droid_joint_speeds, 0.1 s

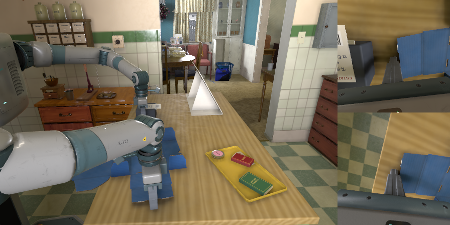R joints 79 52 -96 98 82 -76 47, 601 -334 15, 0 3 -100, 0 100 3, 0. L joints 81 42 -99 100 81 -75 60, 600 228 15, 0 -3 -100, 1 -100 3, 0. Torso joints 751. Base. Camera 585 -827 523, 13 91 -39, 99 -16 -3

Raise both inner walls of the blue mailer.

[0.00, 0.00, 0.00, 0.01, 0.00, 0.00, 0.00, 1.00, 0.00, 0.00, 0.00, 0.01, 0.00, 0.00, 0.00, 1.00, 0.000, 0.000, 0.000, 0.00]
